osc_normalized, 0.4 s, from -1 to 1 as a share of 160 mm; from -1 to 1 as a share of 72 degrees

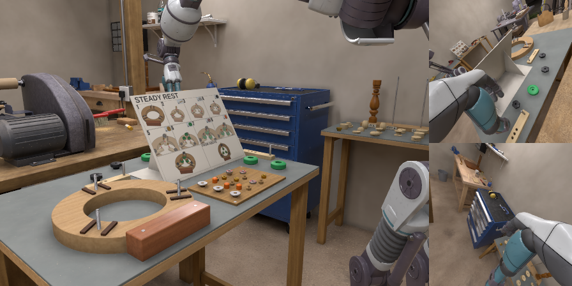R 600 54 572, 0 0 -100, 100 0 0, 119, tips 21 -14 152, 30 130 154, 6 130 155. L 483 766 196, 1 0 -100, 95 31 1, 56, tips 21 -20 153, 34 -96 155, 9 -96 154. Base. Camera -887 663 373, 97 -5 -24, -5 -100 0

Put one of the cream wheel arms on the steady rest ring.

[0.000, 0.000, 0.000, 0.000, 0.000, 0.000, -1.00, 0.000, 0.000, 0.000, 0.000, 0.000, 0.000, 0.000, 0.000, 0.000, -0.014, 0.033, -0.535, 0.004, 0.000, 0.042, 0.07, 0.000, 0.000, 0.000, 0.000, 0.000, 0.000, 0.000, 0.000, 0.000, 0.000, 0.000, 0.000]
